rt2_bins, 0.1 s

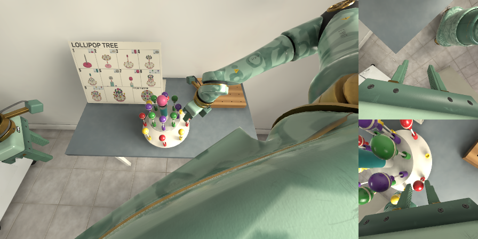R 340 -243 134, 22 22 -95, 22 -96 -17, 32. L 432 219 233, 0 0 -100, -100 -2 0, 48. Base. Head -33 60. Camera 103 -37 638, 42 -28 -86, -55 -83 0

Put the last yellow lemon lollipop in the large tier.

0 128 118 137 127 130 119 182 128 128 128 128 128 128 144 128 128 128 128 128
